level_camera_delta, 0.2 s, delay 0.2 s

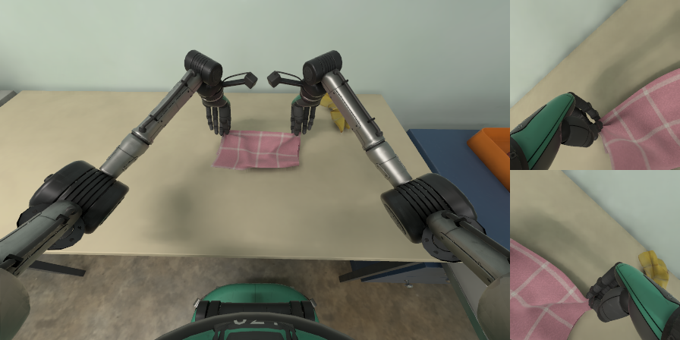R 131 418 456, 0 95 -31, 2 31 95, 0, tips 13 40 122, 22 48 125, 3 48 126, -13 47 121, -27 49 109. L -96 419 455, -1 95 -31, -1 -31 -95, 0, tips 21 -49 120, 22 -60 126, 5 -35 119, -13 -47 122, -28 -49 109. Base. Head 0 45. Camera 1255, 0 81 59, 100 0 0

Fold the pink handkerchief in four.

R501514521493500500500t508536478i496476486m502486492r500500500l500500500 L500514522492499500500t501471480i498526488m500500500r500500500l500500500 B500500500
